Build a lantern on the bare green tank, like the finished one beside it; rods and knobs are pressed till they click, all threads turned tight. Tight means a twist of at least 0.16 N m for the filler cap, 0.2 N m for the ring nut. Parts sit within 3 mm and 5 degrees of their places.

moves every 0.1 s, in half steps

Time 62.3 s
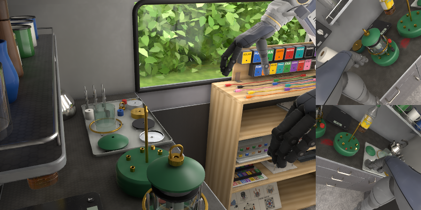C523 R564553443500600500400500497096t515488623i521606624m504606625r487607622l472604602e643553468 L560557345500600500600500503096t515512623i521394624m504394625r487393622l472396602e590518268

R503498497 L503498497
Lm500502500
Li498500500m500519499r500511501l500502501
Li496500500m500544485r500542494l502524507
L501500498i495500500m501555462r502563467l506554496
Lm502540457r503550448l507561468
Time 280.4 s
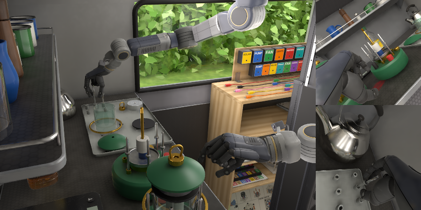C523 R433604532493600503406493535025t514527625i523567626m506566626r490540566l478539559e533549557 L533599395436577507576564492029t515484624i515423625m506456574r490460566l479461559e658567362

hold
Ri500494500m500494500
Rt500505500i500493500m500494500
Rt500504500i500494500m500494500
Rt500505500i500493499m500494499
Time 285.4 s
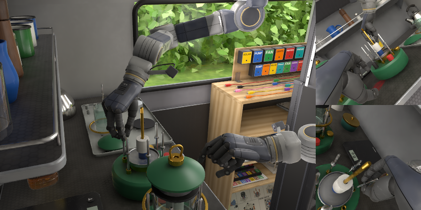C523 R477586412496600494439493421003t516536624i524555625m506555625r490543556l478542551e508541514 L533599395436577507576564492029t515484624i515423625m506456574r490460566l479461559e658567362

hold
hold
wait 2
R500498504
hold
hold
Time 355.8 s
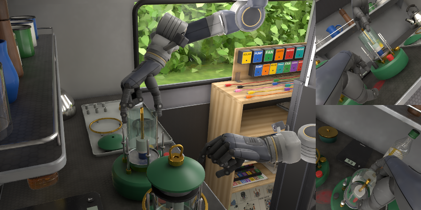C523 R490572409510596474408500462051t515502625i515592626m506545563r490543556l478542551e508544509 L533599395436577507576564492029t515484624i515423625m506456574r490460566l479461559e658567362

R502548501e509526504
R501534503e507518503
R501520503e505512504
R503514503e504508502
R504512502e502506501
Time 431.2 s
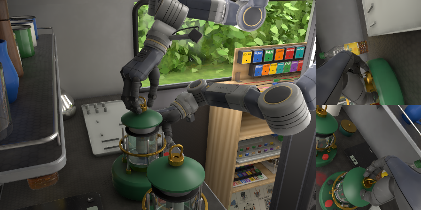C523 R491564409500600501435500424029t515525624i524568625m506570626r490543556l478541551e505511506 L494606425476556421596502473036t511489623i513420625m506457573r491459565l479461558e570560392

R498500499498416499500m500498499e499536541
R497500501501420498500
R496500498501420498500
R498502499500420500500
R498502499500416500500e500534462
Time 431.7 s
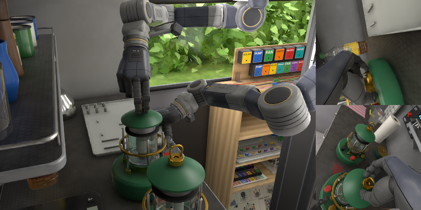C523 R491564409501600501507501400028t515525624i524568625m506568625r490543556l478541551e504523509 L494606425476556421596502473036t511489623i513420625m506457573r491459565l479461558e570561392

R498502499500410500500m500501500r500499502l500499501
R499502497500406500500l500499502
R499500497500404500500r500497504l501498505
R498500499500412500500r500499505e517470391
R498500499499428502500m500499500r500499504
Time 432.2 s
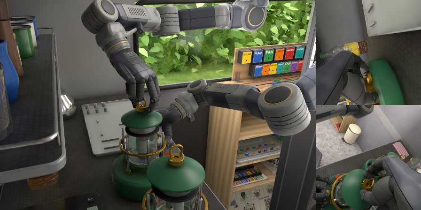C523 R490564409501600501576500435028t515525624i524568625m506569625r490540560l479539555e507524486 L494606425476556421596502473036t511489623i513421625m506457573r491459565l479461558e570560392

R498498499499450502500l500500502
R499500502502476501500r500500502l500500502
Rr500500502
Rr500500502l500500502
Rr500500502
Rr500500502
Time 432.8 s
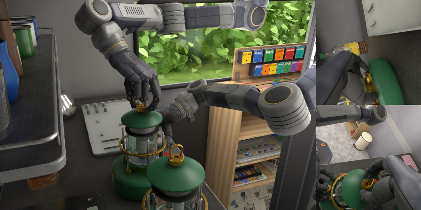C523 R490564409500600501589500454028t515525624i524568625m506568625r490541565l478539559e510521476 L494606425476556421596502473036t511489623i513420625m506457573r491459565l479461558e570560392

hold
R498502499l501500501
hold
hold
R498500499500502500500t500503500i500498500m500497500
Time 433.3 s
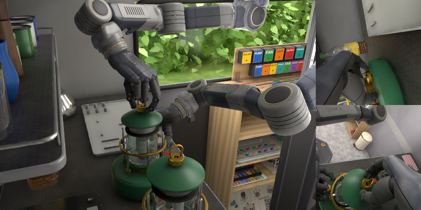C523 R490564409500600501589500454028t515525624i524568625m506568625r490541566l479539560e510521476 L494606425476556421596502473036t511489623i513420625m506457573r491459565l479461558e570560392

R498500499500506500500t500505500i500497500m500495500
R499500502500506500500i500497500m500496500
R499502502500508500500t500501500i500499500m499500500
R500502500500526500500t501504499m500499499l500500499
R502502501500550500500t502510497i499498499m500496498r500500497l500500498e478516578
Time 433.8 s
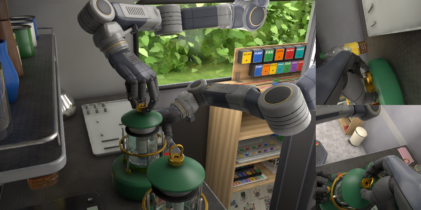C523 R490564409500600501579501439022t514528624i524566625m506564625r490541566l479539559e508522481 L494606425476556421596503472036t511489623i513420625m506457573r491459565l479461558e570560392

R501500503500572500500t502515496i499495499m500494498l500500497
R501500503500588500500t502513496r500500497l501500497e483508604
R502500501497596501500t501513496m500493497r500500497
R502500501497594501500t502514496i500495499m500492497r500500497l501501498e497476584
R502500501500588500500t502514496i499494498m500490496r500500497l500500498
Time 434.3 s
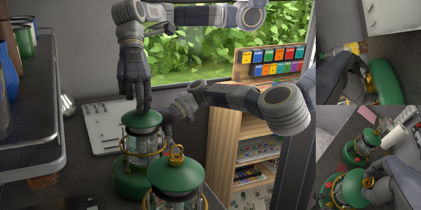C523 R490564409500600501516501401019t514531624i523564625m507565625r490540561l479539556e504522507 L494606425476556421596503473036t511489623i513421625m506457573r491459565l479461558e570560392

R501500498500584500500r500500497l500500498
R501500498499580502500l500500498
R502500501499578502500r500501497l500501498
R502500501502578501500
R501500498502584501500
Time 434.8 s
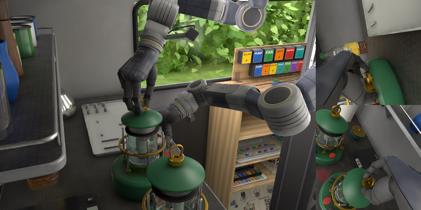C523 R490564409501600501436501423018t514531624i523564625m507565625r491541557l479540552e505507509 L494606425476556421596503473036t511489623i513420625m506457573r491459565l479461558e570560392

R501500498502592501500m499489496r499501499l500501499
R503500499502598501500
R501500498502602501500e516484404
R501500498502602501500r500502499l500501499
R501500498504602502500e526508395
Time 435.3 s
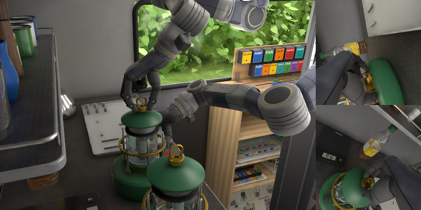C523 R490564408501600500400501497018t515531624i523564625m506565625r490542556l478541551e509502487 L494606425476556421596503473036t511489623i513420625m506457573r491459565l479461558e570560392

R501498498504594502500
R503498499502576501500e528512425
R502500501502552501500
R502498501502524501500
hold
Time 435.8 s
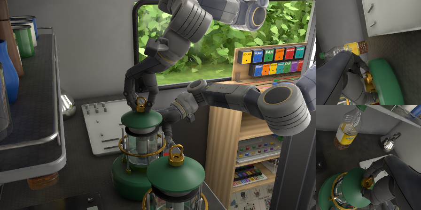C523 R490564408500600500416500554018t516531624i523565625m506565625r490544556l478542551e514505471 L494606425476556421596502472036t511489623i513420625m506457573r491459565l479461558e570560392

hold
R502498501501498498500t500507498i500496499m500494498
R502498501501492498500t500501500i500499500m500499500
R502498501503476499500t500499500i500501500m500501500
R500498500503454499500t500498500i500502500m500502500
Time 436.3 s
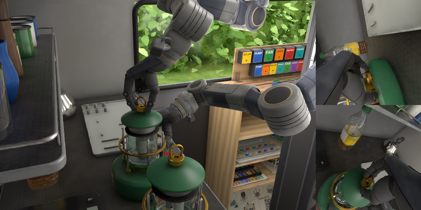C523 R491564408500600501409500542022t517530624i524567625m506566625r490544556l478542551e514504473 L494606425476556421596502472036t511489623i513420625m506457573r491459565l479461558e570560392

R499500502500426500500e477482564
R499500502498406499500t499499500
R499500502501400498500i499500500e476494597
R499500502501398498500
R499500502498398499500e485516594
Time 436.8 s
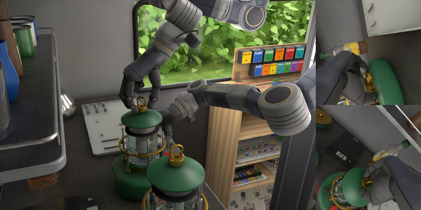C523 R491564409500600502411501454024t516528624i523568625m506568625r490544556l478542551e507503496 L494606425476556421596503472036t511489623i513420625m506457573r491459565l479461558e570560392

R497500501498402499500e492516580
R498500499499410497500e495524559
R498500499499420497500
R498502499498424499500i501499500
R496502498500422500500i500498500
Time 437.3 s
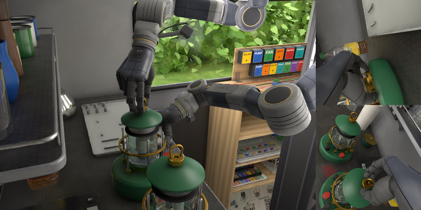C523 R490564409500600501466501406024t516528624i523567625m506568625r490544556l478542551e505512511 L494606425476556421596503472036t511489623i513420625m506457573r491459565l479461558e570560392

R496502498500420500500
R498500499500414500500e498572462
R498502499500406500500
R498504499500404500500
R498502499500406500500
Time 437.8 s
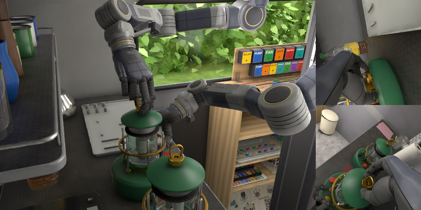C523 R490564409501600501555500416024t516528624i523566625m506567625r490544556l478542551e505526498 L494606425476556421596503473036t511489623i513420625m506457573r491459565l479461558e570560392

R500502500500412500500e517478396
R500500500500426500500
R498498499499446502500
R498500499501472503500
hold
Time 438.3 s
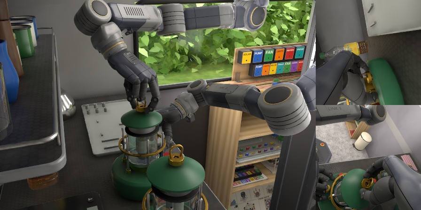C523 R490564409500600500589500454025t516527624i523566625m506567625r490544556l478542551e510521476 L494606425476556421596503472036t511489623i513420625m506457573r491459565l479461558e570560392

R497500501502500501500t499502499
R497500501
Rt499502499
Rt499499500i501500500m500499500r500497510l501497509
R500500500500504500500t500503500i501499500m500497499
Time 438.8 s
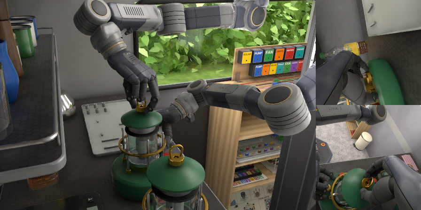C523 R490564409500600501588500453024t515527624i523566625m506567625r490541561l479540555e511521476 L494606425476556421596503472036t511489623i513420625m506457573r491459565l479461558e570560392

R500500500500506500500t500506499i500497499m500496499r500499505l501499504
R499502502500506500500t500507499r500500497l501500498
R500502500500512500500r500500497
R500502500500530500500t501507499m500497499r500500497l500500498e484506550
R500502500500554500500t501508498i500497500r500500497l500500498
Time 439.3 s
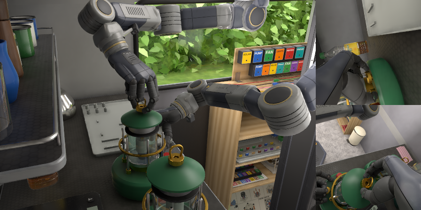C523 R490564409500600501581501442020t515529624i523565625m507565625r490541561l479539555e508522482 L494606425476556421596503472036t511489623i513420625m506457573r491459565l479461558e570560392

R501502503500576500500t501509497m499496498l500501498
R501502503499590502500t501511497i499496499m499495498r500501497l500501498e484510607
R502502501500594500500t502511497i499495498l500501498
R502500501500594500500t502512497i499494498m500493498r500501498l500501498
R500500500500588500500r500501498e501462551
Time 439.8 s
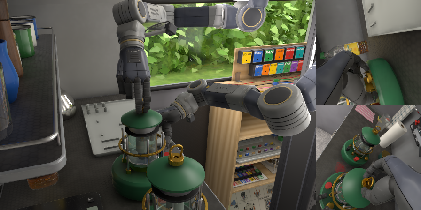C523 R490564409500600501512501401019t515531623i523564625m506565624r490542557l478541552e504523507 L494606425476556421596503472036t511489623i513420625m506457573r491459565l479461558e570561392

R500500500499582502500t503514496i499493498m500492497l500501499
R500502500499580502500r499501499
R501502498500578500500
R501500498502578501500e503460470
R501500498502586501500
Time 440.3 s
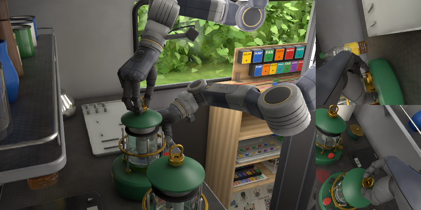C523 R490564409501600500434501425018t515531623i523564625m506565625r490543556l478542551e505510509 L494606425476556421596502473036t511489623i513420625m506457573r491459565l479461558e570560392

R501502498502594501500e507464433
R501500498502598501500
R501500498504602502500e516484402
R499500497504604502500
R499500497503604503500e529506394
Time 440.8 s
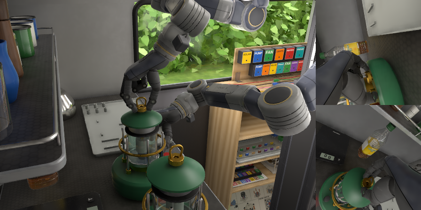C523 R490564408501600500401501511018t515531623i523564625m506565624r490543556l478542551e509505486 L494606425476556421596503473036t511489623i513420625m506457573r491459565l479461558e570560392

R500500500501592503500
R500500500502572501500
R500500500503544499500
R500500500503518499500
hold
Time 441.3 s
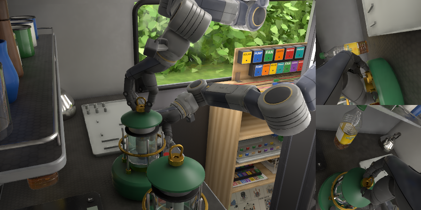C523 R490564408500600501416500554018t516531623i523564625m506565624r490543556l478542551e514508471 L494606425476556421596502472036t511489623i513420625m506457573r491459565l479461558e570560392

hold
R500500500500498500500t501509498i499495499m500494499
R500500500500492500500t500503500i500498500m500498500
R502500501500474500500t500499500i500501500m500501500e492488523
R501502503500454500500t500498500i500502500m500502500
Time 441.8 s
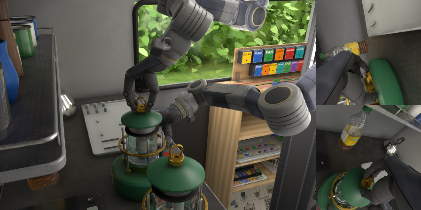C523 R490564408500600501411500546020t516530624i524566625m506566625r490543556l478542551e513507473 L494606425476556421596503472036t511489623i513420625m506457573r491459565l479461558e570560392

R499502502500428500500m500501499
R497500501499408497500e473486589
R499500502499400497500
R499500502500398500500e481504599
R499500502500398500500i500498499
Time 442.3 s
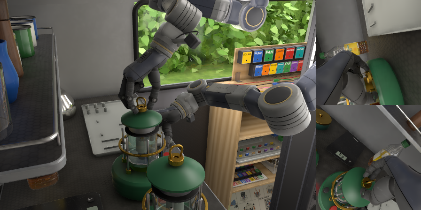C523 R490565409500600501407501463023t516529624i524567625m506567624r490543556l478542551e506505496 L494606425476556421596503472036t511489623i513420625m506457573r491459565l479461558e570560392

R499500502499402497500e492518584
R497500501499410497500e496520562
R498500499498416499500
R498502499498420499500
R498502499498420499500
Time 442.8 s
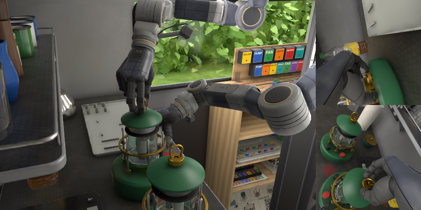C523 R490564409500600501475501403023t516529624i524566624m506567624r490543556l478542551e505514511 L494606425476556421596503472036t511489623i513420625m506457573r491459565l479461558e570560392

R498502499500420500500i500499500
R498502499500416500500
R498502499501410498500
R498502499500406500500
R498500499500408500500
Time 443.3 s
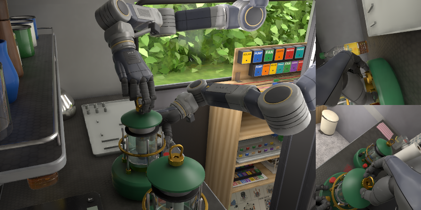C523 R490564409501600501548500412023t516528624i524566624m506567624r490543556l478542551e505526499 L494606425476556421596503473036t511489623i513420625m506457573r491459565l479461558e570560392

R498500499500414500500
R498500499499426502500
R498500499501446503500
R500500500502472501500
Rt499501499
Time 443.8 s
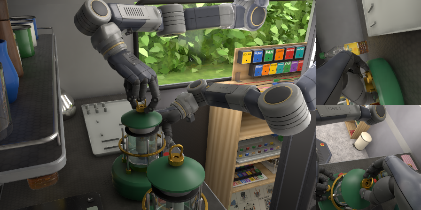C523 R490564409501600500589500454024t516527624i524565624m506567624r490543556l478542551e510522476 L494606425476556421596503472036t511489623i513420625m506457573r491459565l479461558e570560392

Rt499502499
hold
Rt499498501i500498501m500497501r500498510l501497509
R498502499500502500500
R500502500500504500500i500501501m500500501
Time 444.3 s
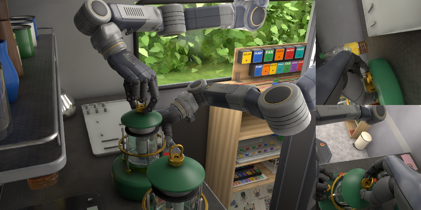C523 R490564409500600501588500453023t515526624i524564625m506565625r490541565l479539559e510522476 L494606425476556421596503472036t511489623i513420625m506457573r491459565l479461558e570560392

R499500502500506500500t500507499i500499499m500499499r500500502l500500501
R499500502500512500500t501515497i499495498m500495498r500500498l501501498
R499502502500532500500t502519495i499492498m500492497r500500497
R500502500500554500500t502516495r500500497l501501497e479518580
R499502502500576500500t502516495i499493498m500492497r500500497
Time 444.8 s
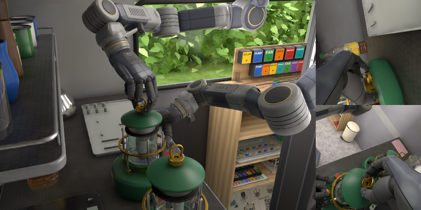C523 R490564409500600501574501432018t515530624i524563625m506564625r490541563l479540557e507525487 L494606425476556421596502472036t511489623i513420625m506457573r491459565l479461558e570560392

R501502503500592500500r500500497l500500498e484510607
R502502501500596500500r500500497l500500498
R500502500500592500500l500500498
R500500500500588500500r500501497l500501498
R502502501501584503500e501450531
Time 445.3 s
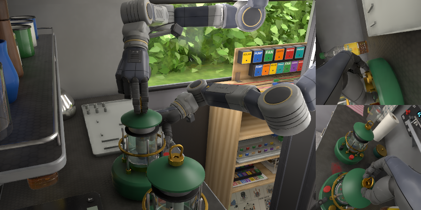C523 R490564409500600501496501400018t514531624i524563625m507565625r490541559l478540554e504523510 L494606425476556421596503472036t511489623i513420625m506457573r491459565l479461558e570560392

R502502501502582501500m499491497r500501498l500501498
R502502501500582500500e501458487
R500502500500584500500
R500502500502588501500t503514496i499492498r500501499l500501499
R500502500504594502500
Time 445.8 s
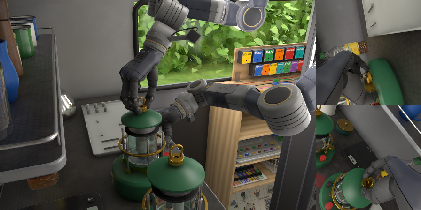C523 R490565409501600500420500441018t515531624i524564625m506565625r490542557l478542551e505511506 L494606425476556421596503472036t511489623i513420625m506457573r491459565l479461558e570560392

R501502498502600501500e510474412
R501502498502604501500
R500500500504604502500e523496392
R500500500502602501500
R501500498502588501500e530512410
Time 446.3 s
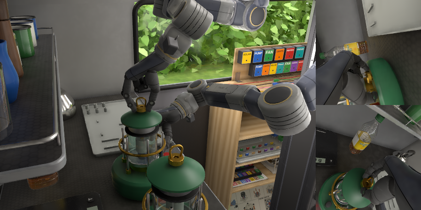C523 R490565408500600500405500532018t515531624i524563625m506565625r490543556l478542551e510509480 L494606425476556421596503472036t511489623i513420625m506457573r491459565l479461558e570560392

R503500499503568499500
R502500501503538499500
R502500501500514500500
R502500501500502500500
hold
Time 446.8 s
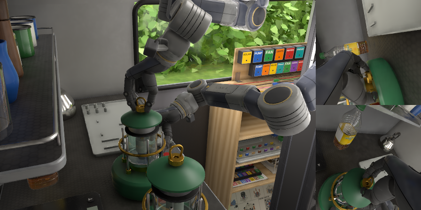C523 R490565408500600500416499554018t516531624i524563625m506565625r490543556l478542551e513511471 L494606425476556421596503472036t511489623i513420625m506457573r491459565l479461558e570560392

Rt501513496i498493498m500493497
R502500501501498498500t500505499i499497499m500497499
R502498501501494498500t500499500i500501500m500501500
R502498501501478498500t500498500i500502500m500502500
R500500500500458500500t500497500i500502500m500503500e486486535
R498500499500432500500i500501500
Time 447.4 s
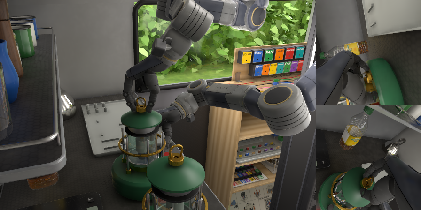C523 R490564408500600501408500539023t516528624i524567625m506567625r490543556l478542551e512509475 L494606425476556421596503472036t511489623i513420625m506457573r491459565l479461558e570560392

R499500502501408498500m500501500
R499500502499398497500m500499500e473492602
R499500502498398499500m500499500
R499500502498400499500t500499500r500499502l500499501
R497500501499400497500i500501500l501498503e491526586
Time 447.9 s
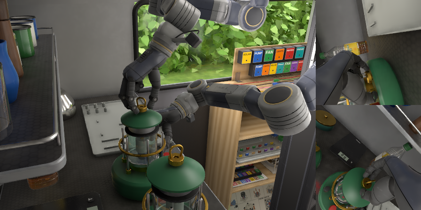C523 R491564409500600501410501457025t516527624i524567625m506568625r490542556l478542551e505510501 L494606425476556421596503472036t511489623i513420625m506457573r491459565l479461558e570560392

R497500501499406497500e498514563
R498500499498416499500r500500502
R498500499498420499500l500500501
R497500501500420500500r500500502l500500502
R496500498500420500500t500499500r500499503e499546488
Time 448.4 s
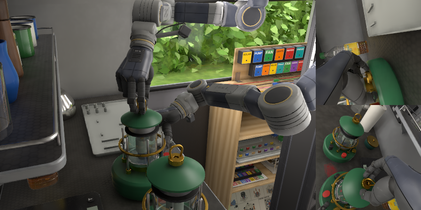C523 R490564409500600501479501402026t516526624i524568625m506568625r490541560l478540555e504519511 L494606425476556421596503472036t511489623i513420625m506457573r491459565l479461558e570560392

R498502499500418500500m500501500r500498503
R498502499500412500500r500499503l500500502
R499502497500406500500
R499502497500406500500r500500502
R498500499500412500500r500500502l501500502
